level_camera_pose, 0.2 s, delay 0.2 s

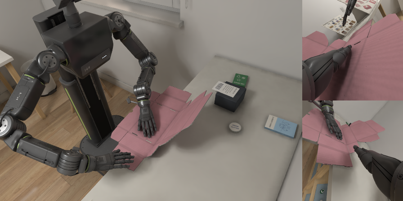R -230 819 446, 19 98 7, 92 -21 34, 25, tips 47 87 63, 22 120 82, 4 129 85, -15 122 82, -34 103 71. L -109 898 693, 5 96 -27, -14 27 95, 25, tips 46 -87 62, 22 -120 82, 4 -130 85, -15 -121 82, -33 -103 71. Base. Camera 1665, -7 71 70, 100 9 0
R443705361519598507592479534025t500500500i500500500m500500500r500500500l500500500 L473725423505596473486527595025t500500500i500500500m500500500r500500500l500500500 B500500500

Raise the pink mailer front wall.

Rr500499500 L472728424503598480487520597010t501500500i500512511m503518515r502509509
